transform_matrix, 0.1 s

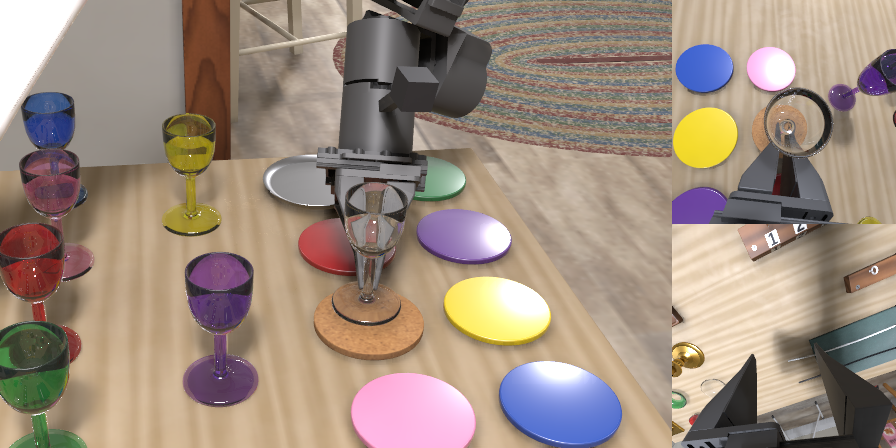R 398 -293 120, -4 5 -100, 7 100 5, 75. L 383 339 41, -8 -61 -79, -99 12 1, 7. Camera 297 -206 422, 9 84 -53, 100 -8 5
right matrix: -0.996 0.073 -0.041 0.398 0.071 0.996 0.053 -0.293 0.044 0.050 -0.998 0.120; gripper: 0.075
left matrix: -0.089 -0.993 -0.076 0.383 -0.782 0.117 -0.612 0.339 0.616 0.005 -0.787 0.041; gripper: 0.007

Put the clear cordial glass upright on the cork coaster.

right matrix: -0.997 0.073 -0.041 0.398 0.071 0.996 0.053 -0.293 0.044 0.050 -0.998 0.120
left matrix: -0.070 -0.996 -0.062 0.386 -0.785 0.093 -0.613 0.338 0.616 0.005 -0.788 0.038; gripper: 0.000
